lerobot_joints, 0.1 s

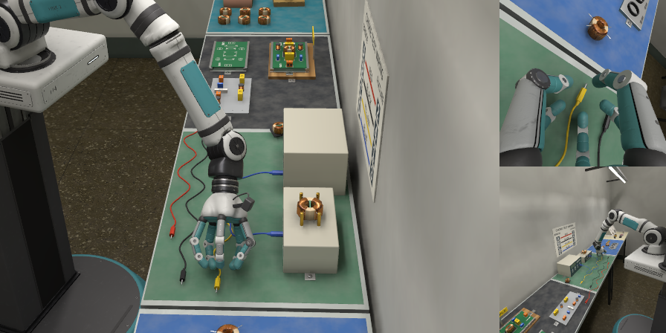R joints 9 63 85 101 -40 59, 688 -256 50, 20 -67 -71, -97 -7 -22, 56, tips 0 -36 146, 34 -11 147, 21 29 146, -21 29 147, -34 -11 146. Torso joints 777. Base. Camera 1148 -1272 1037, -30 78 -55, 94 35 -1
{"j1.pos": 8.7, "j2.pos": 62.7, "j3.pos": 84.8, "j4.pos": 101.3, "j5.pos": -40.0, "j6.pos": 59.5, "grip.pos": 35, "thumb_x.pos": 0.0, "thumb_y.pos": -35.7, "thumb_z.pos": 146.2, "index_x.pos": 34.1, "index_y.pos": -11.3, "index_z.pos": 146.6, "middle_x.pos": 20.8, "middle_y.pos": 29.1, "middle_z.pos": 146.4, "ring_x.pos": -21.0, "ring_y.pos": 29.1, "ring_z.pos": 147.0, "little_x.pos": -34.4, "little_y.pos": -11.3, "little_z.pos": 146.3, "t1.pos": 776.8, "forward.pos": 0.0, "left.pos": 0.0, "turn_left.pos": 0.0}

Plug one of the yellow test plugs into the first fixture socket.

{"j1.pos": 9.0, "j2.pos": 63.3, "j3.pos": 84.9, "j4.pos": 100.2, "j5.pos": -39.7, "j6.pos": 60.5, "grip.pos": 29, "thumb_x.pos": 0.0, "thumb_y.pos": -30.7, "thumb_z.pos": 146.2, "index_x.pos": 28.1, "index_y.pos": -9.3, "index_z.pos": 146.6, "middle_x.pos": 17.8, "middle_y.pos": 24.2, "middle_z.pos": 146.4, "ring_x.pos": -17.0, "ring_y.pos": 23.1, "ring_z.pos": 146.0, "little_x.pos": -29.4, "little_y.pos": -9.3, "little_z.pos": 146.3, "t1.pos": 776.8, "forward.pos": 0.0, "left.pos": 0.0, "turn_left.pos": 0.0}
